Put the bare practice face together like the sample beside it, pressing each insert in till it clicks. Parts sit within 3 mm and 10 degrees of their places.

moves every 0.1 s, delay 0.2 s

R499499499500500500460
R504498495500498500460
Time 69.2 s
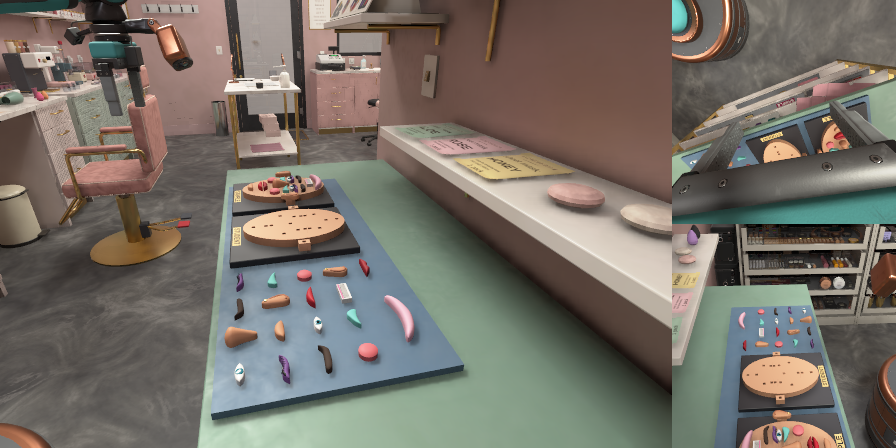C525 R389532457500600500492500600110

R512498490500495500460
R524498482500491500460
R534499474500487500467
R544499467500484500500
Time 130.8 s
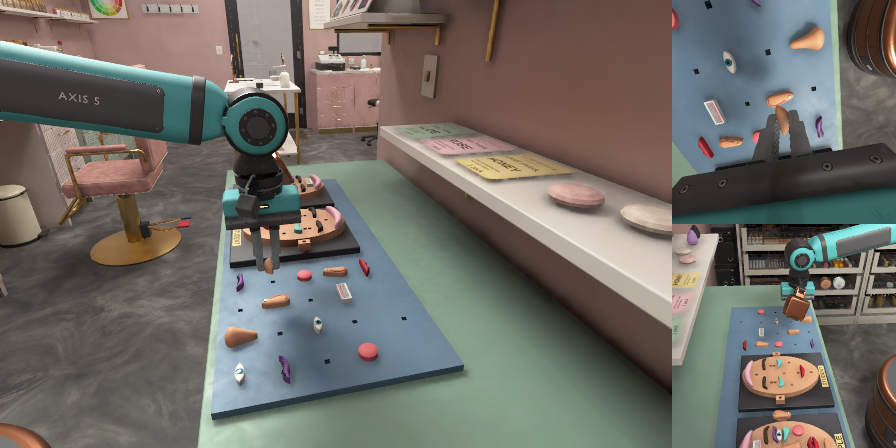C525 R470583384500600500402500478013

R475499566
R475500566
R476500565
R477501562
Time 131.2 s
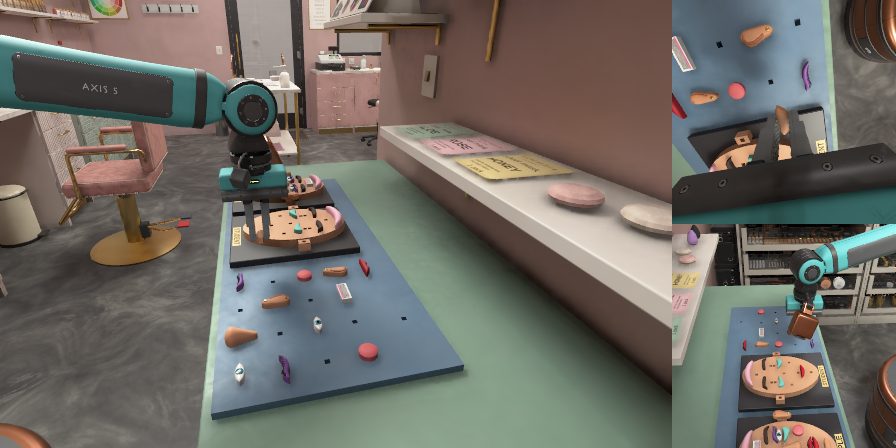C525 R462582408500600500402500478013

R479502556
R483506545
R488508532
R493506517
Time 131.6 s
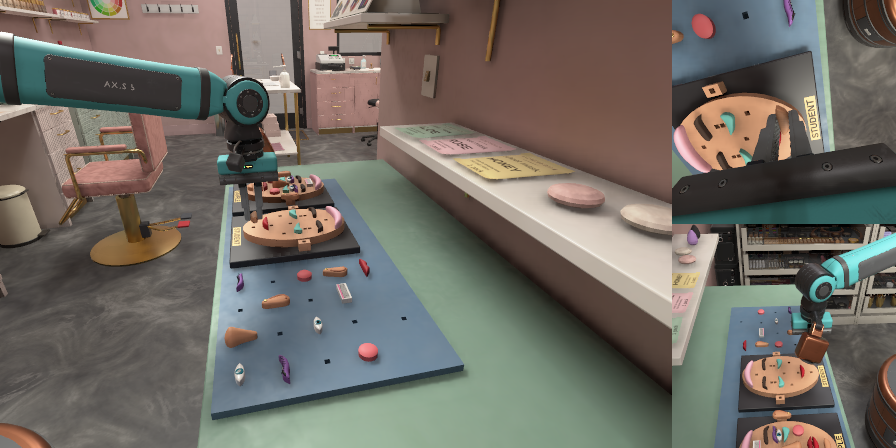C525 R455583430500600500402500478013

R496502507
hold
hold
hold
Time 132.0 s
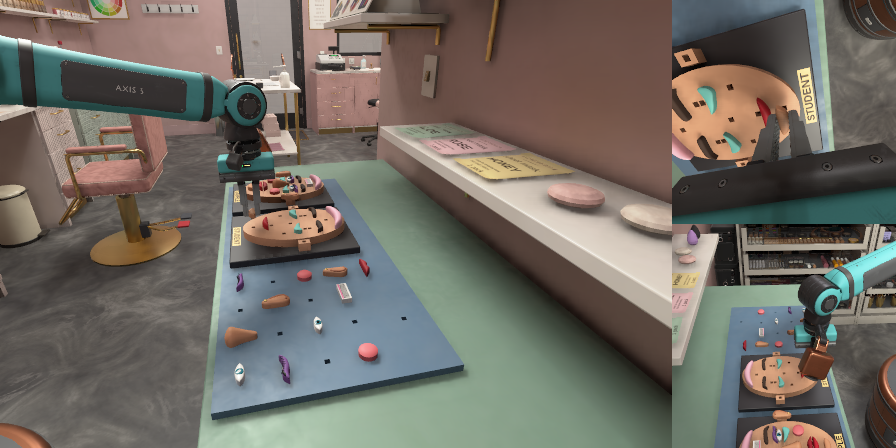C525 R452585439500600500402500478013

hold
hold
R499499498
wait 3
R500506498
R500514498
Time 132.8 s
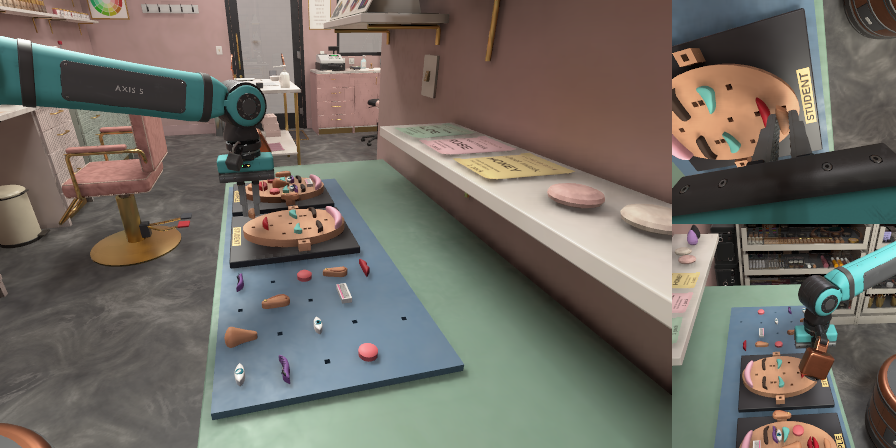C525 R452585439500600500402500478013

R499517499
R499514499
R499508499
hold
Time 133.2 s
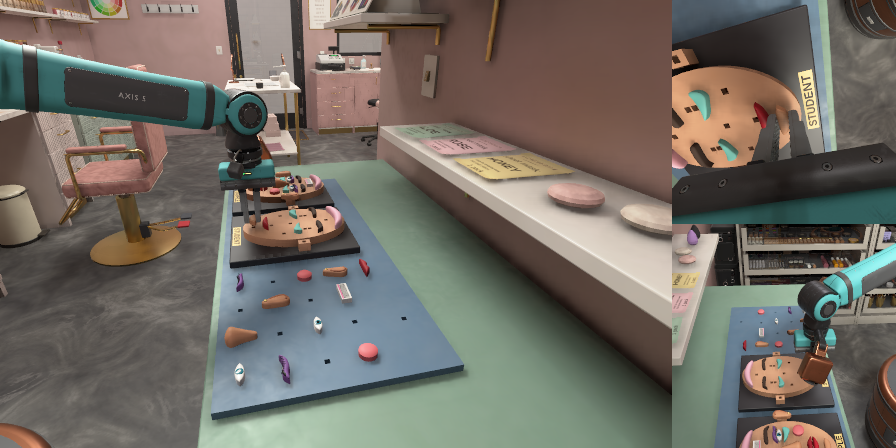C525 R452590439500600500402500478013

hold
R499498499
hold
R499499499
R499506499
R499512499
R500512499
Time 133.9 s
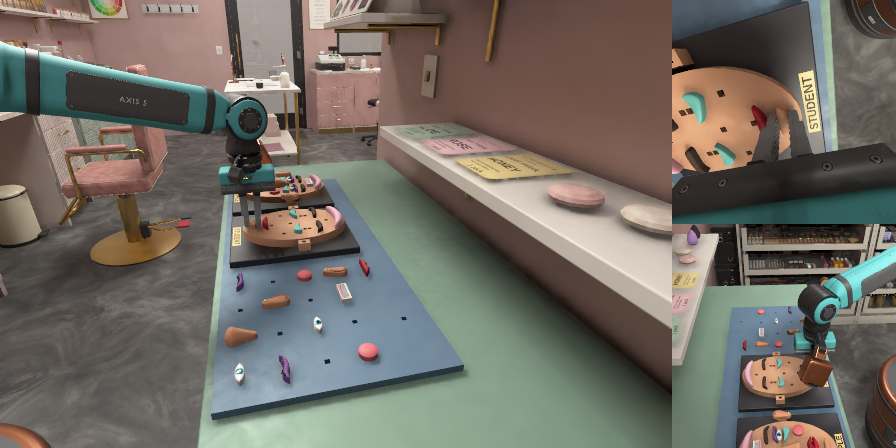C525 R452591439500600500402500478013

R500510499
R500505499
R500500499499500500510
R499499499499500500505
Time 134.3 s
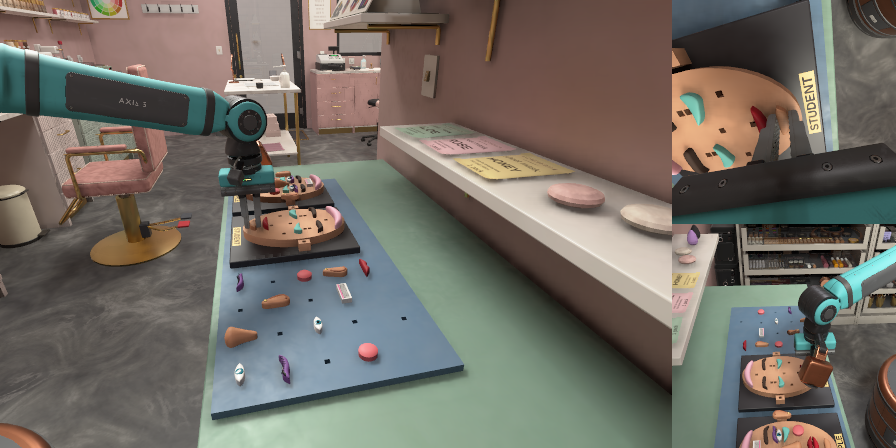C525 R452592439500600501402500478013

hold
hold
R499497498
hold
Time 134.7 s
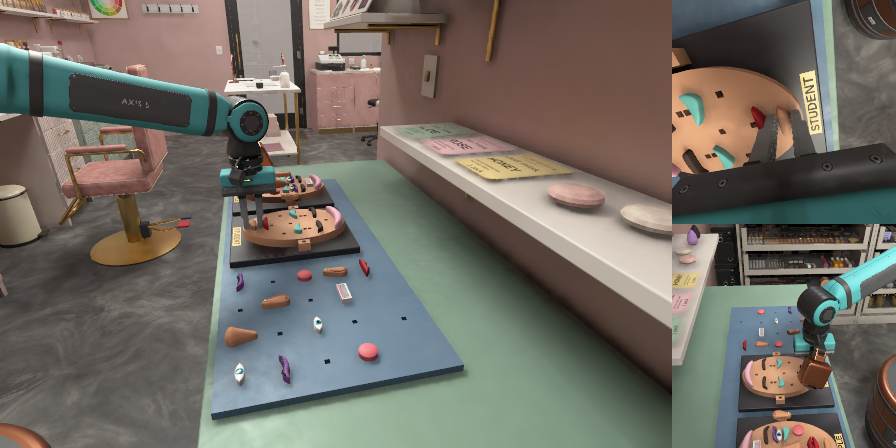C525 R452593439500600499402499478018

hold
hold
R499490499
R500482498501501500500
R504478491501507499500
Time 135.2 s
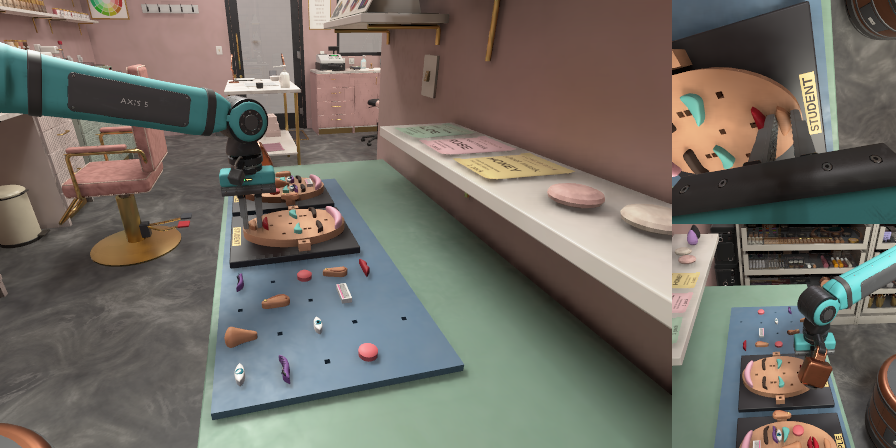C525 R452592439500600499402500478018

R509481482500514500524
R516487471500520500500
R521491464500523500500
R524495458500524500500
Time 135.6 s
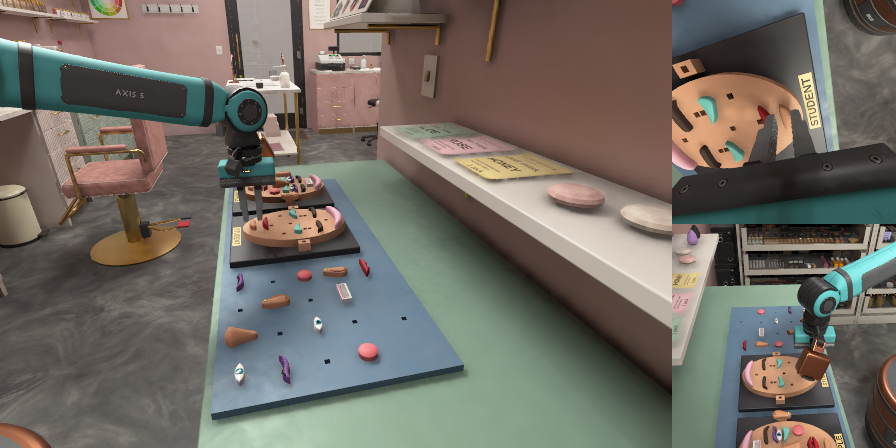C525 R454587436500600500401500485026

R525497455500524500500
R525498454500524500500
R526498454500524499500
R525498454499524499500
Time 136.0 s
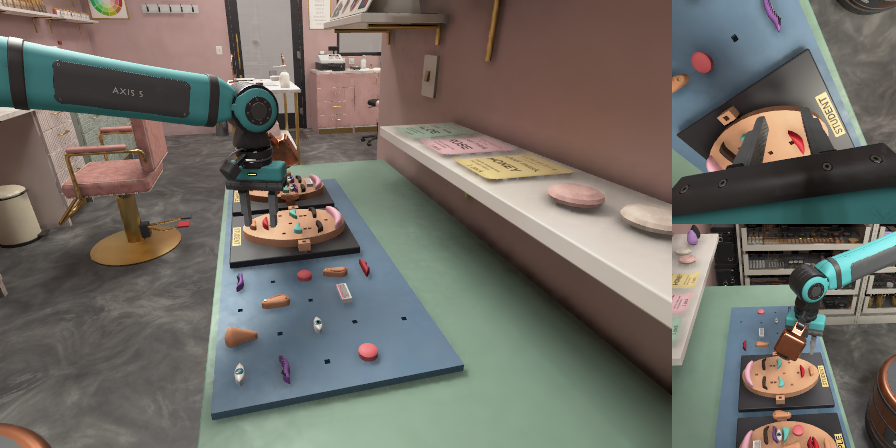C525 R462585421499600500401499517042

R526499454499524499500
R526499454499524500500
R526499454500524500500
R526499454500524500500
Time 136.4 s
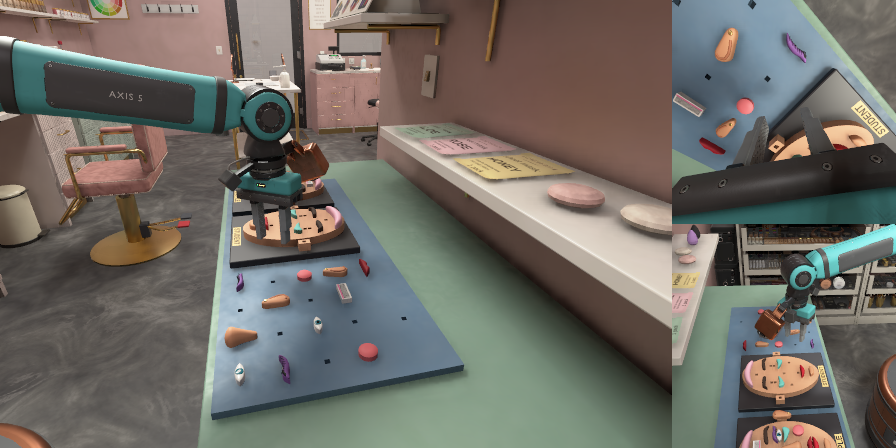C525 R471585405500600500411500545042

R526500454500524499500
R526502454499524499500
R525505455499524499500
R524508456499524500500
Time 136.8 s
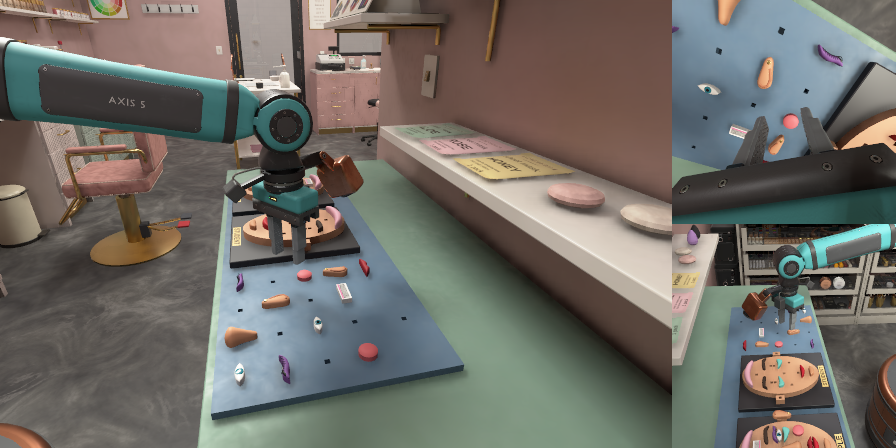C525 R479585391499600500425499566042

R523510458500523500500
R520512463500523500500
R517514470500522499500
R511516479499522499500
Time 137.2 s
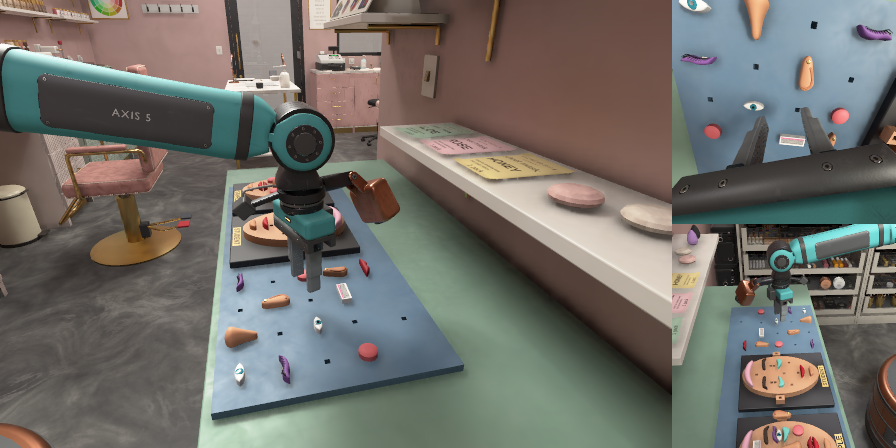C525 R487588375499600500448500585042

R507515487499520499500
R503510494500513500500
R500504498500506500500
R499500499
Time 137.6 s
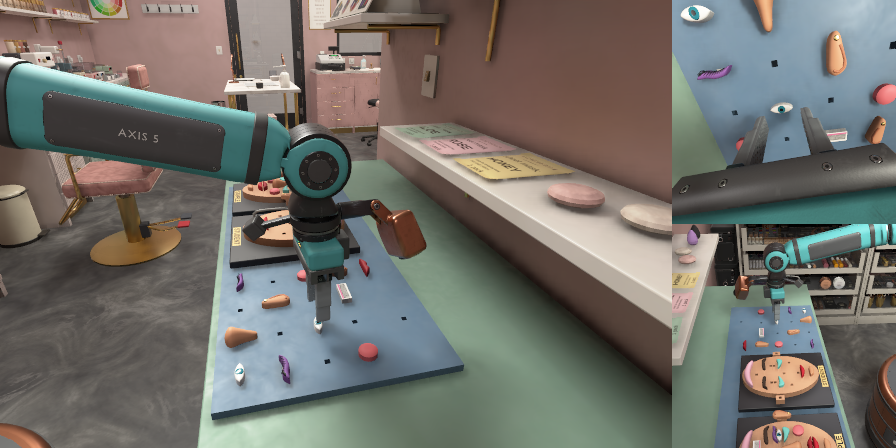C525 R492593366500600500472500596042

hold
hold
hold
hold
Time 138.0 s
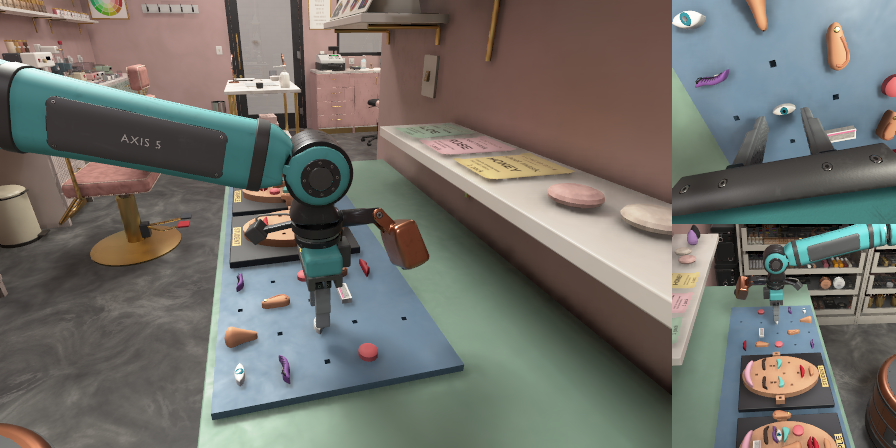C525 R492595366500600500478500597042

hold
hold
R499499501
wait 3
R499506499
R499513499
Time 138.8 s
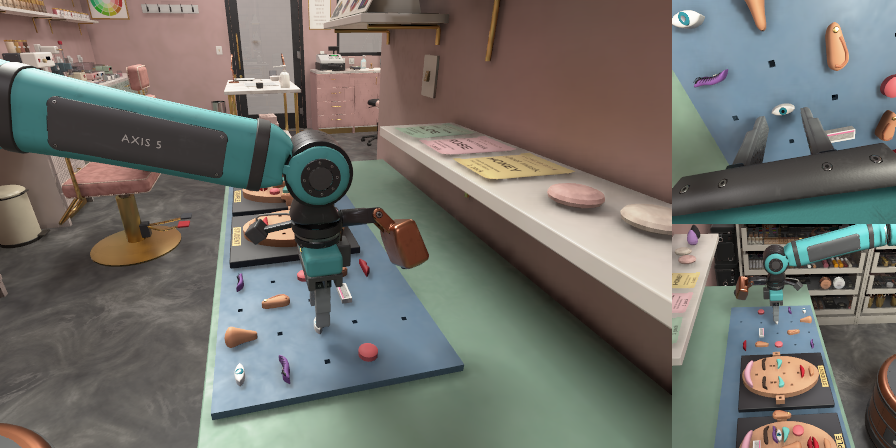C525 R492595366500600500477500597042

R499516499
R500513499
R499507499
hold
